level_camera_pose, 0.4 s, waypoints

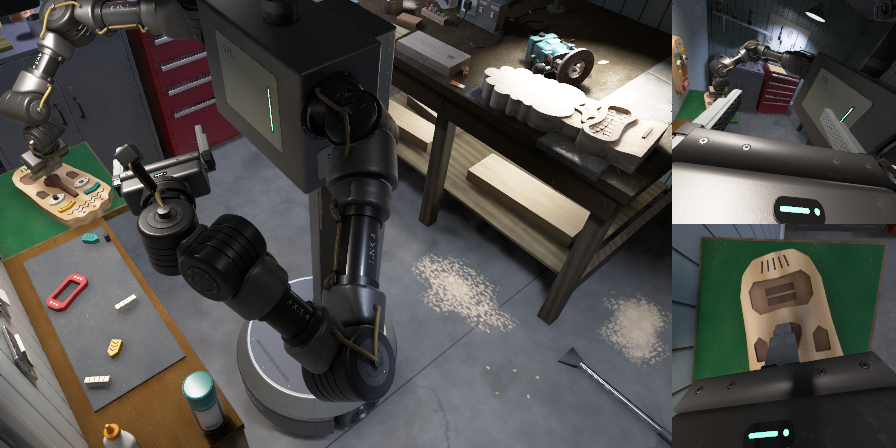R -807 982 1103, -42 87 28, 55 0 84, 0. L -263 507 629, -30 7 95, 95 -12 30, 110. Base. Camera 1056, 0 74 68, 100 0 0
R298745526458587528555500584000 L434627407470507595595488530110 B500500500

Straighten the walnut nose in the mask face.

R298749526458587528555500584000
